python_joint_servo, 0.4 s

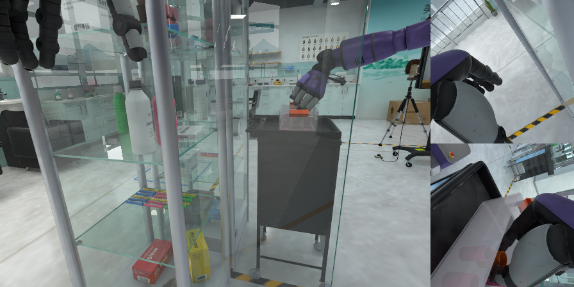R joints 80 103 -88 79 143 -75 -136, 507 -922 326, 50 0 -86, 1 100 0, 17, tips 26 51 218, 27 110 220, 12 79 110, -18 75 98, -39 73 89. L joints 98 8 -67 79 53 -98 62, 872 -29 589, 0 0 -100, -100 0 0, 168, tips 26 19 216, 37 -182 218, 7 -183 219, -22 -184 213, -49 -181 180. Torso joints 409. Camera 544 287 540, 31 -91 -28, -95 -31 -4
right.servo_j([1.399, 1.794, -1.536, 1.371, 2.498, -1.316, -2.371])
right.gripper.move(0.017)
right.move_thumb(0.026, 0.051, 0.218)
right.move_index(0.027, 0.110, 0.220)
right.move_middle(0.012, 0.079, 0.110)
right.move_ring(-0.018, 0.075, 0.098)
right.move_little(-0.039, 0.073, 0.089)
left.servo_j([1.708, 0.134, -1.173, 1.377, 0.930, -1.714, 1.077])
left.gripper.move(0.168)
left.move_thumb(0.026, 0.019, 0.216)
left.move_index(0.037, -0.182, 0.218)
left.move_middle(0.007, -0.183, 0.219)
left.move_ring(-0.022, -0.184, 0.213)
left.move_little(-0.049, -0.181, 0.180)
torso.move(0.409)

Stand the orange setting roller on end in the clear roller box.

right.servo_j([1.398, 1.792, -1.536, 1.370, 2.497, -1.317, -2.371])
right.gripper.move(0.024)
right.move_thumb(0.026, 0.046, 0.218)
right.move_index(0.027, 0.115, 0.220)
right.move_little(-0.038, 0.073, 0.089)
